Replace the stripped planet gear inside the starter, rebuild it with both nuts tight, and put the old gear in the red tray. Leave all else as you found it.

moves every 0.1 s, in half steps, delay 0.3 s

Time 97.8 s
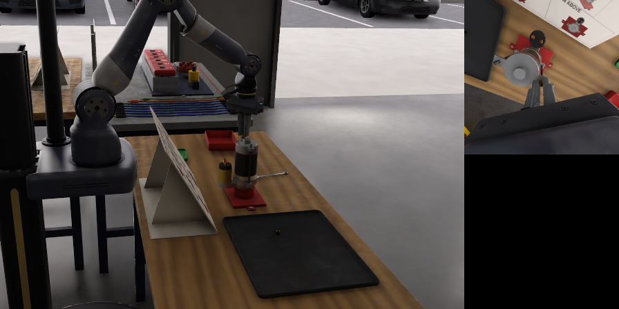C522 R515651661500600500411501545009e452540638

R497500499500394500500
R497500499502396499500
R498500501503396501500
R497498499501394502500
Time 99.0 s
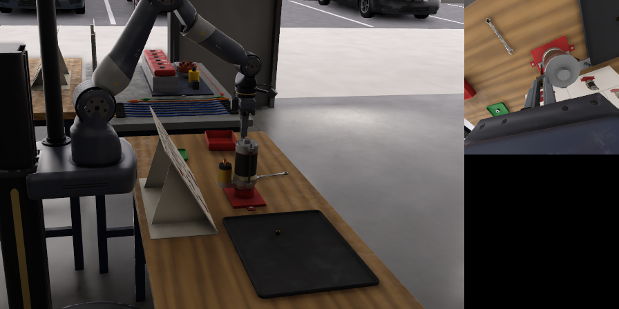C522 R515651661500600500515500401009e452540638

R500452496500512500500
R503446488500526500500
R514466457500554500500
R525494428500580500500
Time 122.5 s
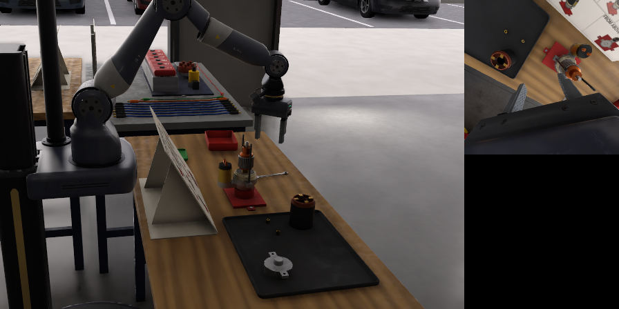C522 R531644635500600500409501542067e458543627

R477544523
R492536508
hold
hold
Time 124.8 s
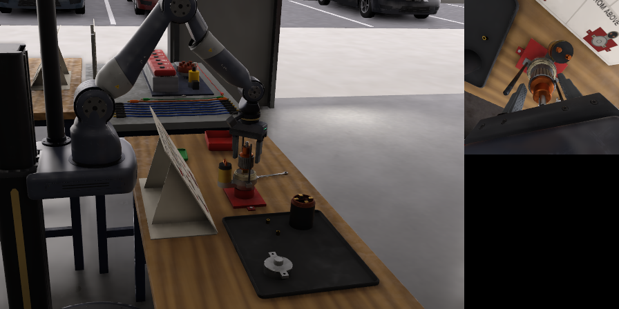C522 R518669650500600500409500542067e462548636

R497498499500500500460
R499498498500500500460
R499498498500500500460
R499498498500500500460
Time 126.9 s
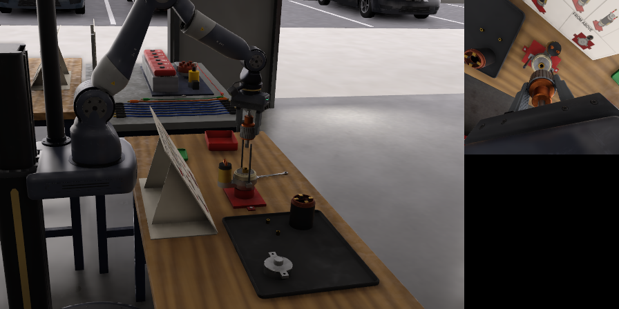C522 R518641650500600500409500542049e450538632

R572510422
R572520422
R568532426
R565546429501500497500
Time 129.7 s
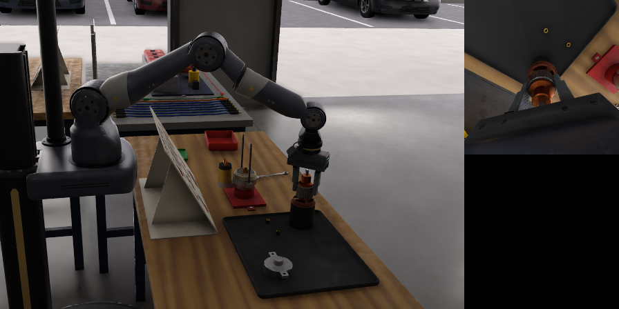C522 R560674606500600500409500542049e485575613

hold
hold
hold
hold
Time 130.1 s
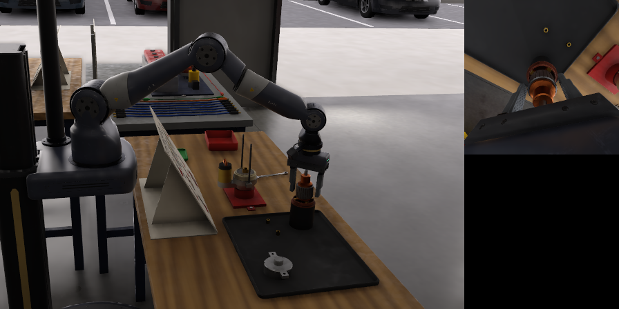C522 R560674606500600500409500542066e486575613

hold
R496496502
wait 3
R499468498
R499434498
R497406499
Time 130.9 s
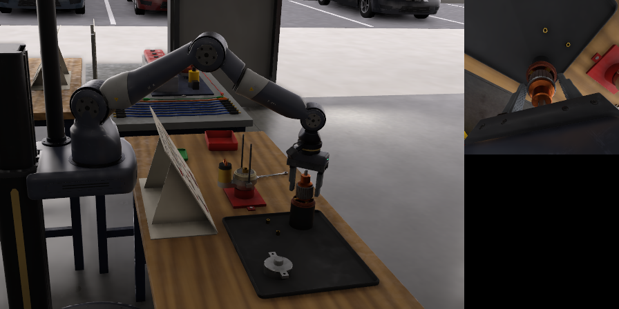C522 R559674606500600500409500542066e485575613

R495398502500500500470
R483400516
R465418535
R445448558
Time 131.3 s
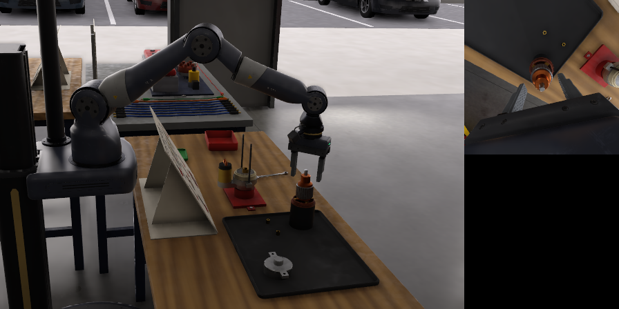C522 R559662606500600500409500542066e482569613

R431476570
R425486577
R421486579
R421488579
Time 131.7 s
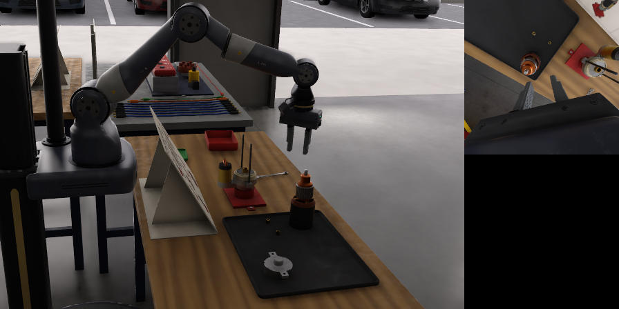C522 R551645615501600500409500542036e473556617

R423488578
R422488576
R424492575
R436518563
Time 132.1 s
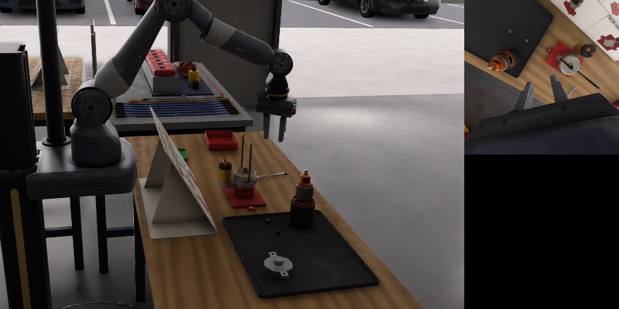C522 R534642633501600500409501542036e461545625

R450550549
R474582525
R492598506
R499592498
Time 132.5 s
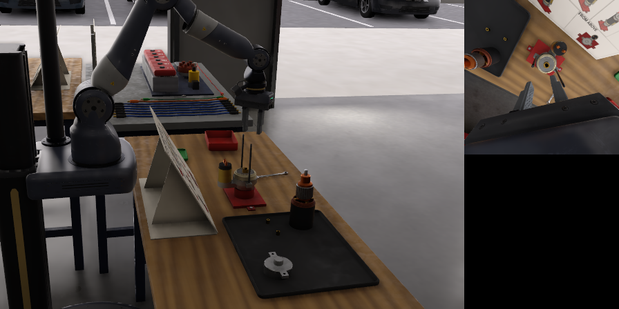C522 R519644648501600500409501542036e451539631

R499572498500500500500
R497542499
hold
hold
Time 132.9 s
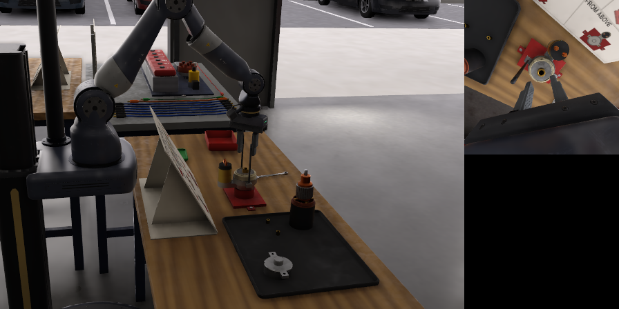C522 R518664650500600500409500542036e459544635

hold
R498522496
R498544496
R498546496
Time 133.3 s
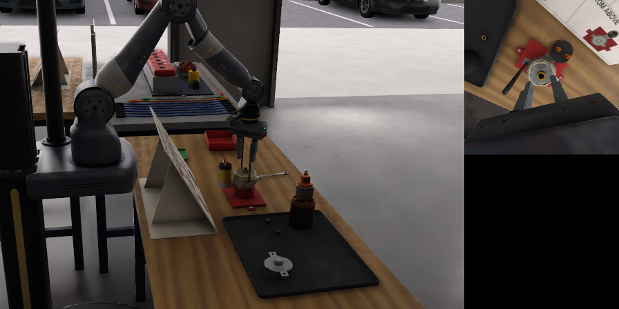C522 R517668650500600500409500542036e462547636

R499532498500502500500
R499516498
hold
hold
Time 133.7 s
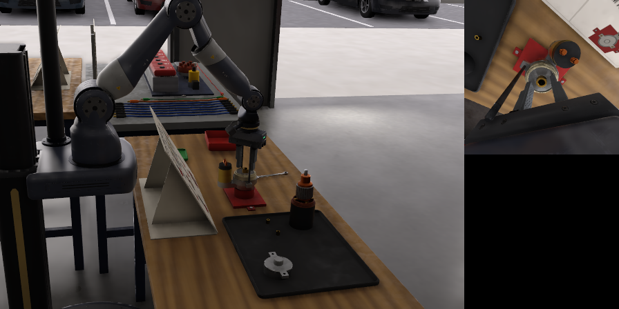C522 R517676650500600500409500543036e466551637

R499498498500500500464
hold
hold
hold
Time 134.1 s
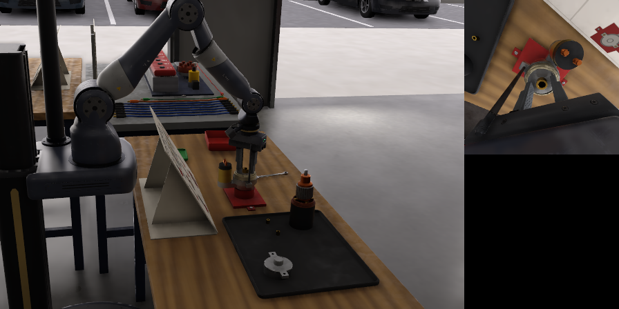C522 R518677650500600500410500543036e467552637

R498498501
hold
hold
hold
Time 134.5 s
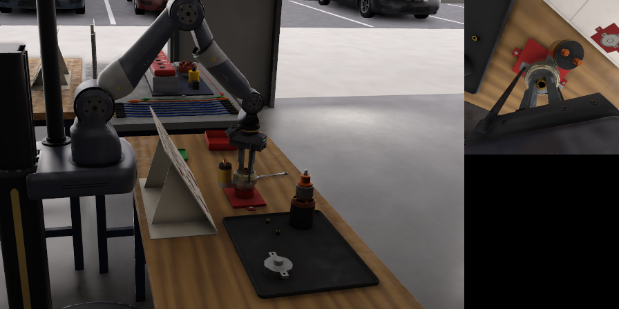C522 R518677650500600500410500543021e467552637

R499482498
R499460498
R497432499
R497410499
R499398498
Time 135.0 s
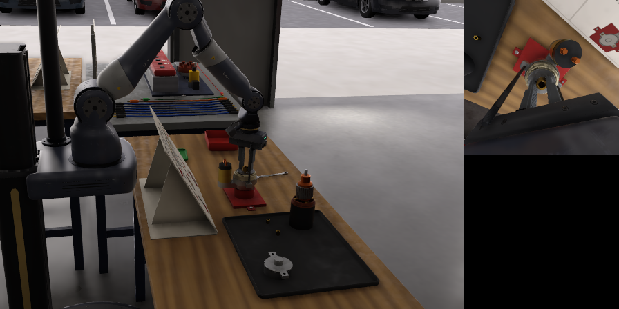C522 R518675650500600500410500543021e466551637

R498396496
R499398487
R498412470
R496458438
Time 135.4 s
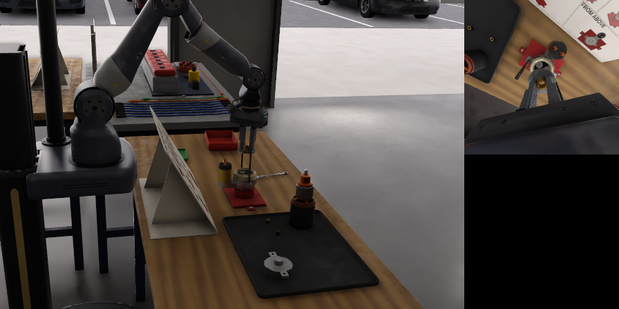C522 R518655650500600500410500543021e457543634

R498504411
R498536402
R496550408
R495566421
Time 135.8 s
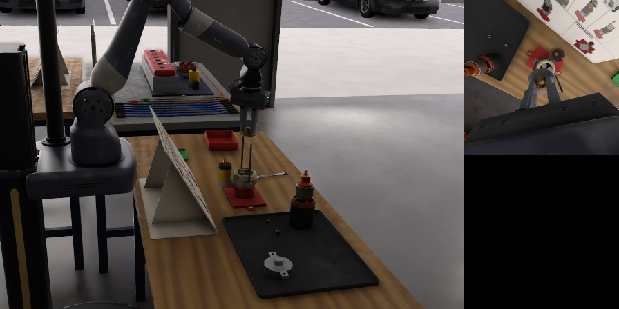C522 R517642640500600500410500543021e448536629

R497578434
R496586438
R496586438
R497588440
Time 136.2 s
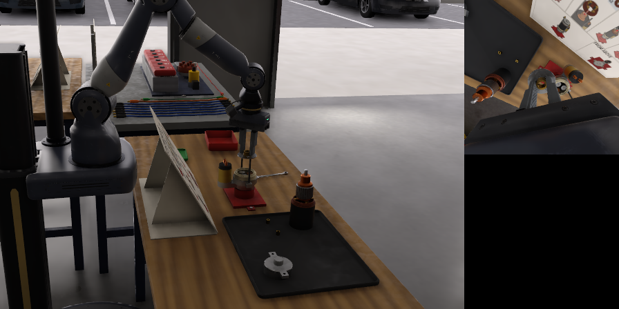C522 R516654622499600500410499543021e452539622

R497588444
R499590452
R497594460
R498586475
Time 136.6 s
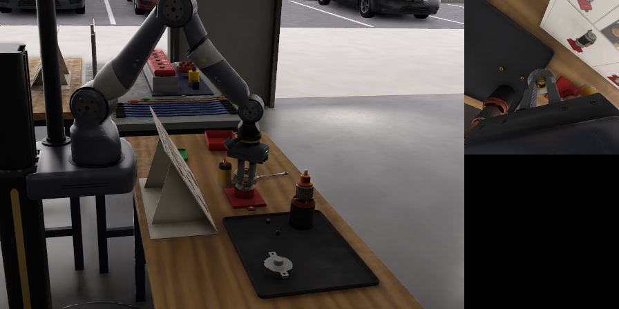C522 R516674608499600500410499543021e464547615

R498572490
R499546498
R497526499
R498510501
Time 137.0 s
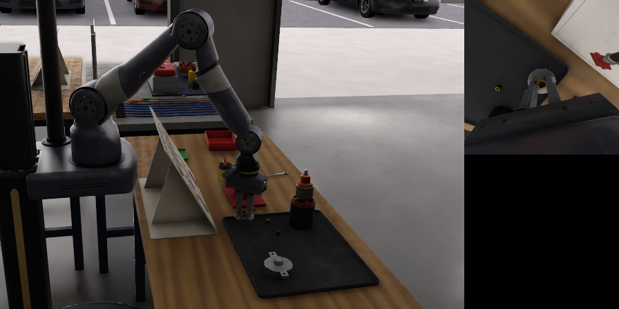C522 R516693601499600500410499543021e475560609

R498502501502500499515
hold
hold
hold
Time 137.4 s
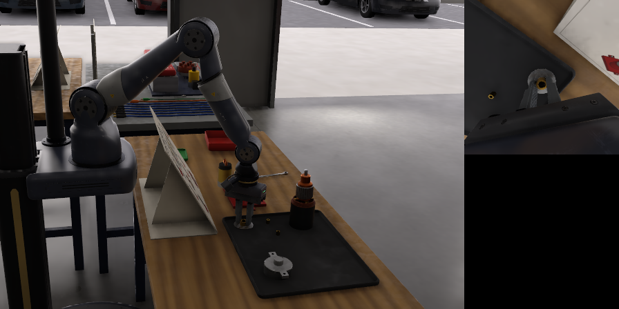C522 R516699601500600500410500543021e479565608

hold
hold
hold
hold
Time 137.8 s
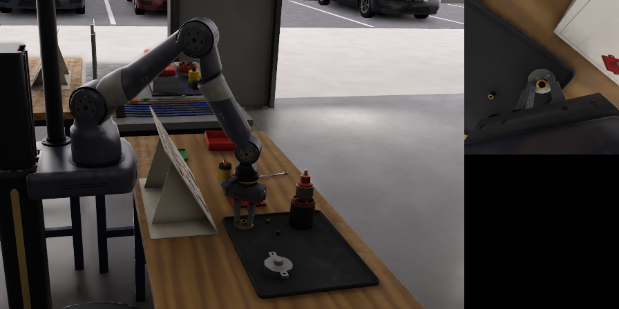C522 R516699601500600500410500543035e479565608

R498466501
R499432503500500500540
R499408513499500498540
R499400527500500500540
R500396539500500500538
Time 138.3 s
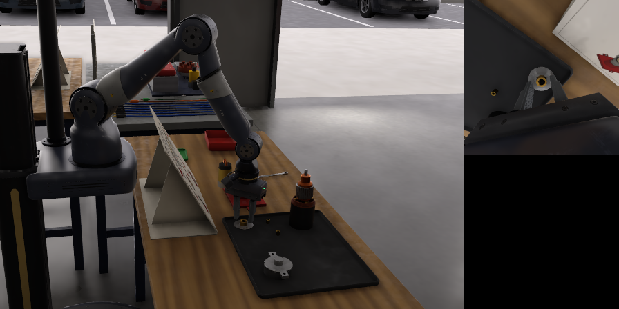C522 R516694601500600500410500543036e477563608

R501400546
R501398548
R501400548
R501402552
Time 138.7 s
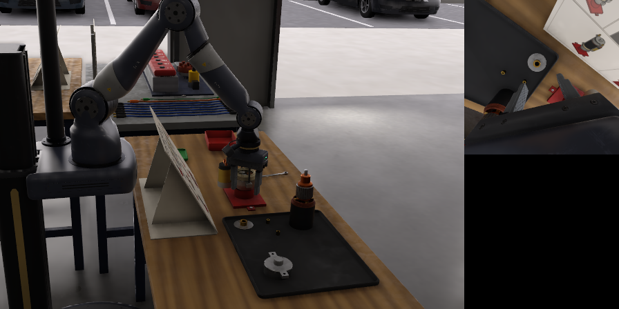C522 R516672608501600500410501543067e465549613

R500410559
R499434577
R501456596
R503472606
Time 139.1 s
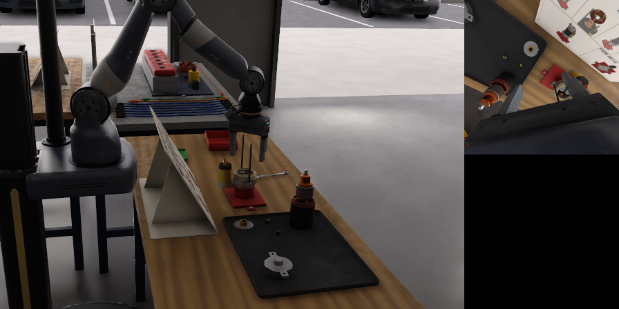C522 R517651619501600500410501543082e453539619

R503484604
R500524579501500502500
R500566550
R502596523
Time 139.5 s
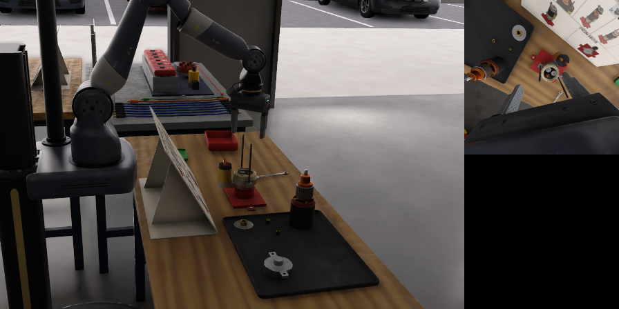C522 R517642640500600500410501543082e448536627

R500606504
R497594497
R497574499
R497542499
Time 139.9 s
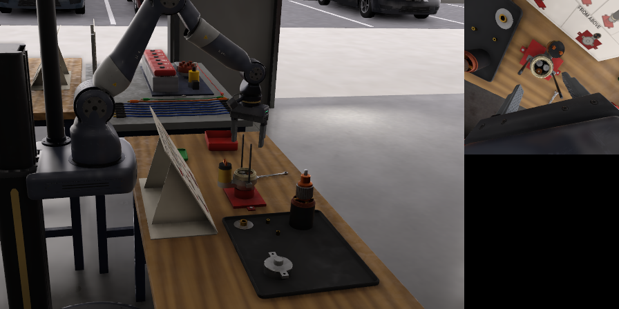C522 R518657650499600500410500543082e455541634

hold
R499498498
hold
hold
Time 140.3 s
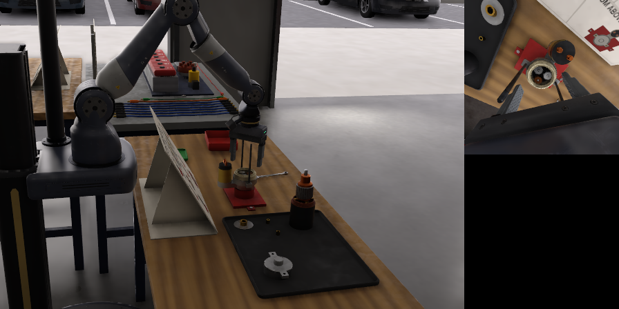C522 R517671650499600500410500543082e463548636

hold
R499514498
R499530498
R497540499500498500500
R497542499
R497534499
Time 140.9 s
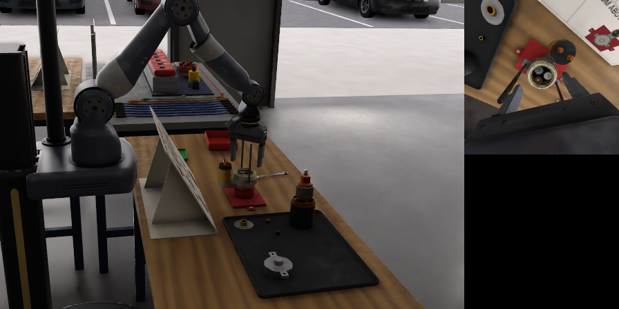C522 R518672650500600500410500543082e464549636

R499520498
R499508498
hold
hold
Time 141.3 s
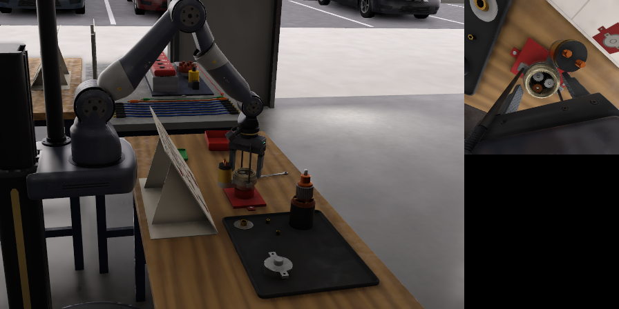C522 R517680650500600500409500542082e469554637

R497498499499500498460
R497498499499500498460
R499498498500500500460
R499498498500500500460
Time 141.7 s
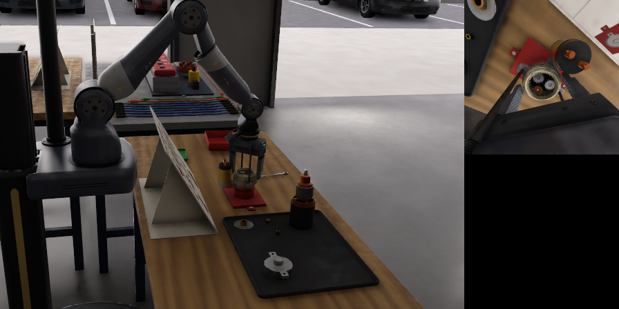C522 R518681650500600500409500542082e469555637

R499500498500500500490
R498498501500500500490
R498498501500500500490
hold
R499500498
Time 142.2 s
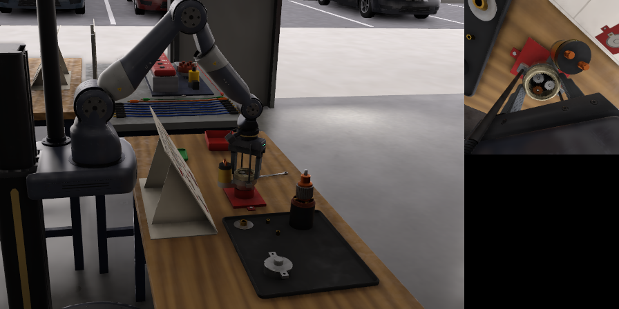C522 R518681650500600500409500542071e469554638

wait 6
R498500496
hold
R499500498
hold
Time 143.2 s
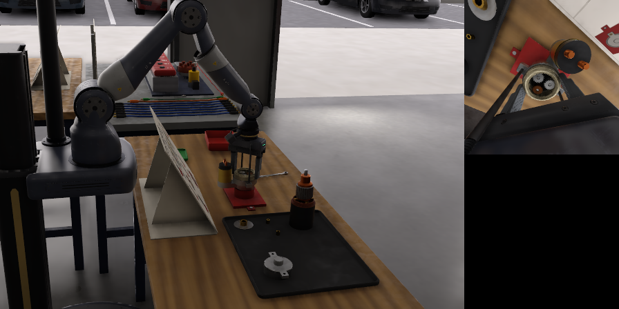C522 R518681650500600500409500542071e469554638

hold
hold
R499484498
R499462498
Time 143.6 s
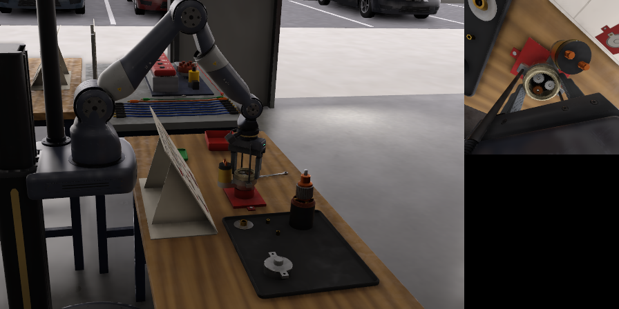C522 R518681650500600500409500542071e469554638

R499432498
R499412498
R500398500
R498394501
